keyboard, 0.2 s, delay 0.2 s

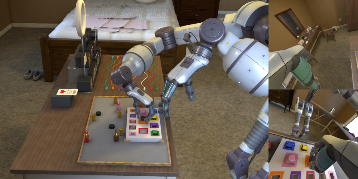R 61 896 1429, 0 100 1, 92 1 -40, 21, tips 22 36 153, 33 77 154, 9 78 155. L 155 532 937, 0 100 0, 74 0 67, 119, tips 22 14 152, 30 -130 154, 6 -130 154. Camera 962, 1 46 89, 100 -2 0

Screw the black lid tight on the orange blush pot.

R> e14 x15
